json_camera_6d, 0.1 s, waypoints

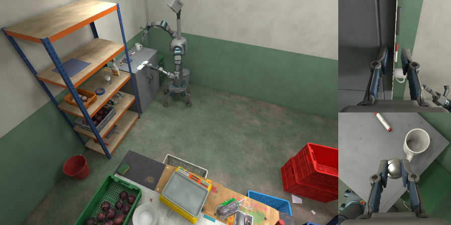R -427 -1215 2717, -53 70 48, -35 -70 62, 23. L -380 -723 2570, -92 -26 28, -3 -68 -73, 24. Base. Camera 1419, 0 -67 -74
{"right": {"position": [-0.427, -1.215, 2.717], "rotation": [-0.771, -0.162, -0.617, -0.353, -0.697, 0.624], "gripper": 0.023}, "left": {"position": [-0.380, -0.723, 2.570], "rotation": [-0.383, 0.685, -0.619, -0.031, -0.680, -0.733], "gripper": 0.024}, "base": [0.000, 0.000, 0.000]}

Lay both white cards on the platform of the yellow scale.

{"right": {"position": [-0.426, -1.216, 2.716], "rotation": [-0.770, -0.162, -0.618, -0.353, -0.698, 0.623], "gripper": 0.000}, "left": {"position": [-0.380, -0.723, 2.570], "rotation": [-0.383, 0.685, -0.619, -0.030, -0.679, -0.733], "gripper": 0.000}, "base": [0.000, 0.000, 0.001]}
